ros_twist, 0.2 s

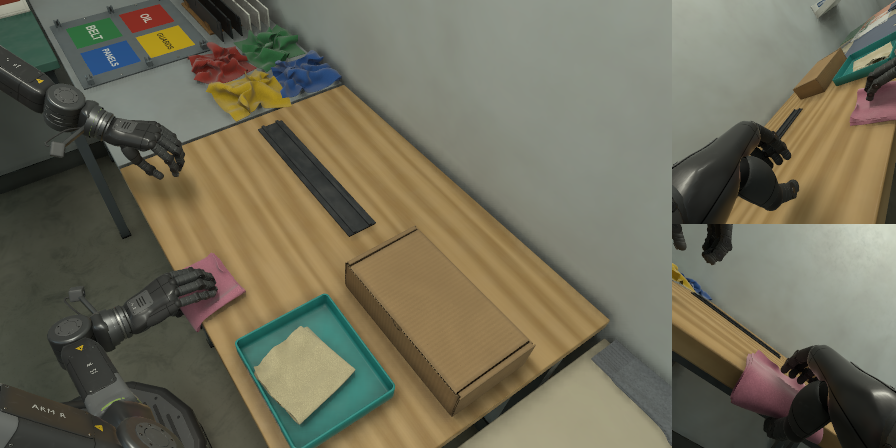R 369 -43 -1, 71 3 -71, 70 4 71, 65, tips 15 8 124, 21 88 125, 4 88 125, -13 86 122, -27 87 109. L 429 205 97, 32 -26 -91, -70 58 -41, 28, tips 15 -25 124, 21 -68 126, 4 -69 125, -13 -69 122, -28 -71 109. Base. Camera 298 -649 841, 36 55 -76, 84 -54 0

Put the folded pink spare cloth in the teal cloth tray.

right_twist: {linear: {x: -0.006, y: 0.001, z: 0.026}, angular: {x: 0.00, y: 0.00, z: 0.00}}
right_gripper: {position: 0.056}
right_thumb: {thumb_x: 0.001, thumb_y: 0.048, thumb_z: 0.000}
right_index: {index_x: 0.000, index_y: -0.022, index_z: 0.000}
right_middle: {middle_x: 0.000, middle_y: -0.014, middle_z: 0.000}
right_ring: {ring_x: 0.000, ring_y: -0.029, ring_z: 0.000}
right_little: {little_x: -0.004, little_y: -0.025, little_z: 0.002}
left_twist: {linear: {x: 0.000, y: 0.000, z: 0.000}, angular: {x: 0.00, y: 0.00, z: 0.00}}
left_gripper: {position: 0.028}
left_thumb: {thumb_x: 0.000, thumb_y: 0.000, thumb_z: 0.000}
left_index: {index_x: 0.000, index_y: 0.000, index_z: 0.000}
left_middle: {middle_x: 0.000, middle_y: 0.000, middle_z: 0.000}
left_ring: {ring_x: 0.000, ring_y: 0.000, ring_z: 0.000}
left_little: {little_x: 0.000, little_y: 0.000, little_z: 0.000}
cmd_vel: {linear: {x: 0.000, y: 0.000}, angular: {z: 0.00}}
